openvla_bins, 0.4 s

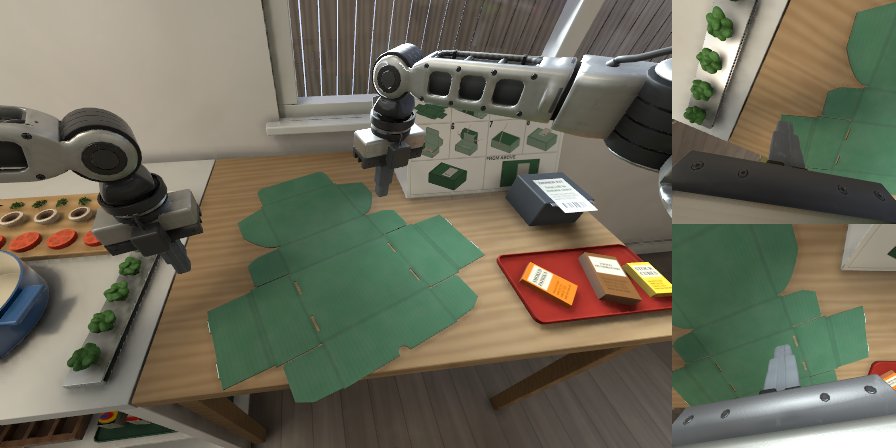R 90 -69 532, 0 70 72, 94 -25 24, 0. L -246 64 432, 0 70 71, 93 -26 26, 0. Base. Head -7 46. Camera 473, 0 -70 -72

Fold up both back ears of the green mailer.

185 129 193 128 115 116 0 159 143 183 127 117 117 0 128 128 128 128 128
